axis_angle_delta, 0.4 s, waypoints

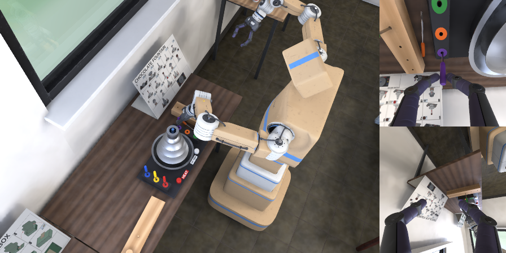R 446 -371 305, 32 55 -77, -87 50 0, 65, tips 0 -41 146, 0 41 147. L 522 183 149, 43 0 -90, 1 100 1, 12, tips 0 15 146, 0 -14 147. Base. Camera 104 993 1647, 20 -46 -87, -88 -48 5

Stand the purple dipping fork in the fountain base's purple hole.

right position: 0.0 0.0 0.0; gripper: 6.6; thumb: 0.0 0.0 0.0; index: 0.0 0.0 0.0
left position: 0.0 0.0 0.0; gripper: 1.7; thumb: 0.0 0.3 0.0; index: 0.0 -0.2 0.0
base: 0.0 0.0 0.0
